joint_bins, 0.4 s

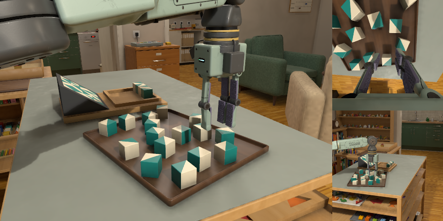R joints 58 104 -85 87 -76 96 -65, 766 -131 83, 0 0 -100, 100 9 0, 40. Torso joints 578. Base. Camera 472 -538 272, 38 86 -33, 91 -41 -2

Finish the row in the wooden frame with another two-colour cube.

135 124 125 125 123 125 115 84 128 128 128 128
